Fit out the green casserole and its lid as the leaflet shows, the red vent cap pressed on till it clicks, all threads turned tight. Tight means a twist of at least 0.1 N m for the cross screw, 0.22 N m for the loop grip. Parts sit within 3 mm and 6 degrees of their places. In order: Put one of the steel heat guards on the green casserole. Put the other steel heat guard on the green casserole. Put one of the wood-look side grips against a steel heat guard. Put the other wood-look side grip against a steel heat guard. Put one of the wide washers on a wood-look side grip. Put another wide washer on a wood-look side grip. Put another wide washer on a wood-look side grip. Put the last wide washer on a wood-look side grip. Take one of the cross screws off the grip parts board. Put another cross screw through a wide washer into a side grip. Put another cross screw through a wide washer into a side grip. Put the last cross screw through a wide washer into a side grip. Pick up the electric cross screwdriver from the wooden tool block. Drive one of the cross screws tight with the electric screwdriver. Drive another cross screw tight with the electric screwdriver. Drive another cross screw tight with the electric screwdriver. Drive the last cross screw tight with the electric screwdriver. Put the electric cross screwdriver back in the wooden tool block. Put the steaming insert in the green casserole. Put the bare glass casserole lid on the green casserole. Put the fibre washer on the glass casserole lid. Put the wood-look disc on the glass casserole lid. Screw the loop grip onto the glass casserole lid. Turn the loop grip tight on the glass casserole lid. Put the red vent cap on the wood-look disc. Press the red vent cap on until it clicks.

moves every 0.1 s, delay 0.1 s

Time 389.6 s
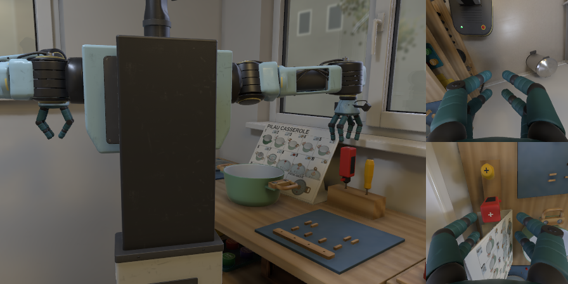C510 R620547560500600500413500450064t519460631i519540631m481540631r481460631e590496490 L379541515500600500403500474016t519516631i519484631m481484631r481516631e339500452

hold
R487498498500501500500
R474497496500502500500
R464496495
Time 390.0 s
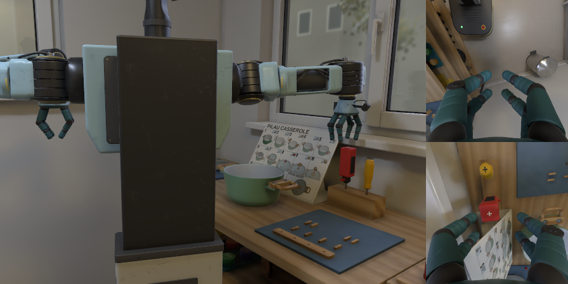C510 R618547560500600500413500451065t519460631i519540631m481540631r481460631e590496489 L379541516500600500403500474016t519516631i519484631m481484631r481516631e339500452

R457496494500503500500
R443495493500504501500
R428495491500505501500
R416495490500506501500e501499486
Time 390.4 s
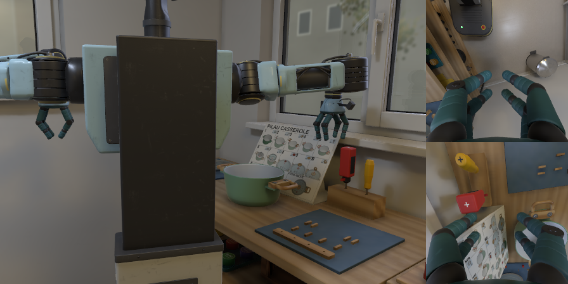C510 R601546559501600501411501455065t519459631i519540631m481540631r481460631e590494483 L379541516500600500403500474016t519516631i519484631m481484631r481516631e339500452

R410495489500506501500
R409494488500506501500
R409495488499506501500
R409495488499506502500
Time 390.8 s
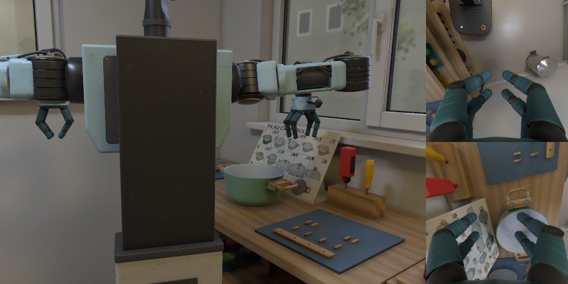C510 R573544556501600501408502461065t519459631i519540631m481540631r481460631e590494481 L379541515500600500403500474016t519516631i519484631m481484631r481516631e339500452

R409495488499507502500
R409495488499507502500
R409495488500507501500
R410495488500506501500
